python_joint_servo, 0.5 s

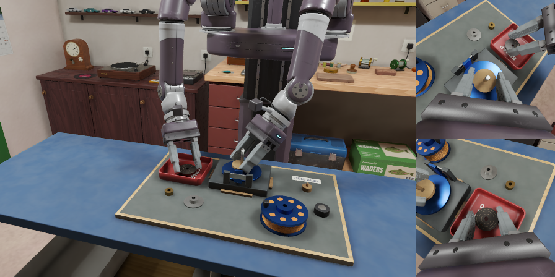R joints 8 55 47 72 129 36 8, 513 -148 35, 51 39 -77, 60 -80 0, 49. L joints -12 39 76 42 108 27 36, 501 -7 68, 37 -53 -77, -82 -58 0, 49. Torso joints 886. Base. Camera 1166 93 441, -87 -25 -42, -28 96 1
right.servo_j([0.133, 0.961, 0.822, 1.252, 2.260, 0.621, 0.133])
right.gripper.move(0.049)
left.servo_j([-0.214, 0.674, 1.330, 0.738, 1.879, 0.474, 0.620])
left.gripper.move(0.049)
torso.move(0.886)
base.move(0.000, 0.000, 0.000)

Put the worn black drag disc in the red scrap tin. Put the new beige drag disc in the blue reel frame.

right.servo_j([0.129, 0.906, 0.827, 1.295, 2.254, 0.616, 0.145])
right.gripper.move(0.037)
left.servo_j([-0.214, 0.596, 1.339, 0.798, 1.861, 0.471, 0.639])
left.gripper.move(0.064)
